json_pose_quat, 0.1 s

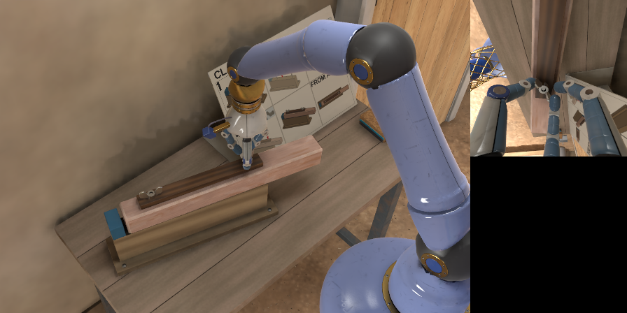R 531 -6 203, -1 0 -100, 72 -69 -1, 28, tips 0 -31 148, 16 9 145, -5 15 141. Base. Camera -43 581 1153, 47 -45 -76, -70 -71 -1
{"arm": {"position": [0.531, -0.006, 0.203], "rotation": [0.001, -0.919, -0.393, 0.004], "gripper": 0.028, "thumb": [0.000, -0.031, 0.148], "index": [0.016, 0.009, 0.145], "middle": [-0.005, 0.015, 0.141]}, "base": [0.000, 0.000, 0.000]}

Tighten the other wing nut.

{"arm": {"position": [0.535, -0.003, 0.203], "rotation": [-0.001, -0.937, -0.349, -0.002], "gripper": 0.013, "thumb": [0.000, -0.021, 0.145], "index": [0.016, 0.009, 0.144], "middle": [-0.017, 0.009, 0.145]}}
